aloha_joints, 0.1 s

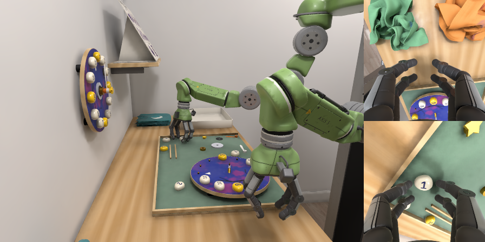R joints 22 19 33 52 146 123 -17, 590 -364 27, 12 12 -99, -69 72 0, 47, tips 18 -32 146, 18 31 146, -18 31 146, -18 -30 146. L joints 22 -27 88 56 112 157 -101, 431 338 123, 0 0 -100, 98 -18 0, 29, tips 19 23 147, 18 -23 146, -18 -23 146, -18 22 146. Torso joints 688. Base. Camera 643 784 463, -5 -96 -29, -100 6 -2
[0.385, -0.475, 1.529, 0.976, 1.953, 2.749, -1.754, 0.23, 0.019, 0.023, 0.147, 0.018, -0.023, 0.146, -0.018, -0.023, 0.146, -0.018, 0.022, 0.146, 0.388, 0.339, 0.569, 0.899, 2.549, 2.154, -0.300, 0.37, 0.018, -0.032, 0.146, 0.018, 0.031, 0.146, -0.018, 0.031, 0.146, -0.018, -0.030, 0.146, 0.688, 0.000, 0.000, 0.000]

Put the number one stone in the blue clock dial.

[0.385, -0.475, 1.529, 0.975, 1.953, 2.749, -1.754, 0.23, 0.019, 0.022, 0.146, 0.018, -0.023, 0.147, -0.018, -0.023, 0.147, -0.018, 0.022, 0.146, 0.388, 0.340, 0.562, 0.898, 2.555, 2.143, -0.294, 0.31, 0.018, -0.027, 0.145, 0.018, 0.025, 0.145, -0.018, 0.025, 0.145, -0.018, -0.024, 0.145, 0.688, 0.000, 0.000, 0.000]
